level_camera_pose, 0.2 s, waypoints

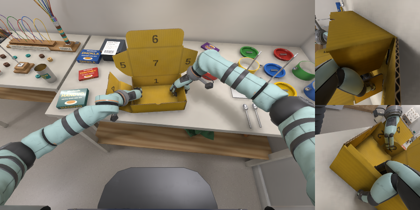R 109 529 391, 11 99 0, -99 11 -1, 22, tips 14 26 102, 18 59 104, 4 61 104. L -110 519 397, -19 61 77, -97 -1 -23, 0, tips 10 -32 104, 18 -41 105, 3 -43 105. Base. Head 0 52. Camera 551, 0 85 53, 100 0 0
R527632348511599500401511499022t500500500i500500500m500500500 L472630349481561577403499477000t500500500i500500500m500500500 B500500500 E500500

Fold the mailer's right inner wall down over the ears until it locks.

R527632348511599500401511499013t500508498i500492498m500498501 L473630349481561577403499477000t506468482i497520489m501509495 B500500499 E497500
